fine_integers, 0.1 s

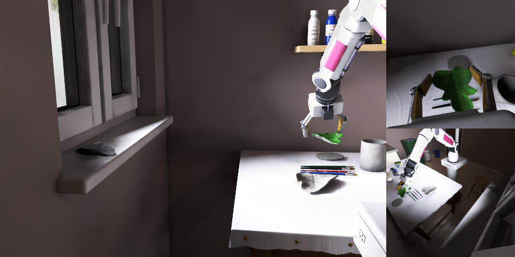R 80 -805 119, -10 -66 -75, -99 -1 14, 107. Camera 330 545 385, 16 -97 -19, -99 -16 -2
7978,-80456,11909,18149,-17079,5435,10741

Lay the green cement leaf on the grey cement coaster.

6857,-83977,11081,18842,-16448,5566,9401
